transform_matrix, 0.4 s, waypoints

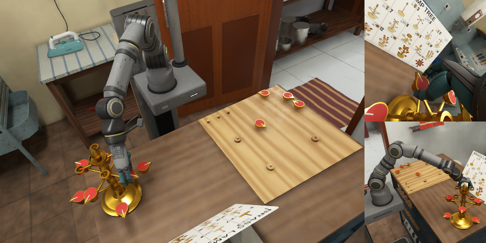R 532 -300 191, 0 -1 -100, 94 -35 1, 35, tips 13 15 104, 18 63 105, 3 63 106. Base. Camera 1012 -267 830, -66 24 -71, 44 89 -12
matrix: 0.346 0.938 0.003 0.532 0.938 -0.346 -0.009 -0.300 -0.008 0.006 -1.000 0.191; gripper: 0.035; thumb: 0.013 0.015 0.104; index: 0.018 0.063 0.105; middle: 0.003 0.063 0.106
base: 0.000 0.000 0.000

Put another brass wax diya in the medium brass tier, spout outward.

matrix: 0.342 0.940 0.002 0.533 0.940 -0.342 -0.009 -0.296 -0.008 0.005 -1.000 0.195; gripper: 0.045; thumb: 0.013 0.010 0.105; index: 0.018 0.068 0.105; middle: 0.003 0.069 0.106
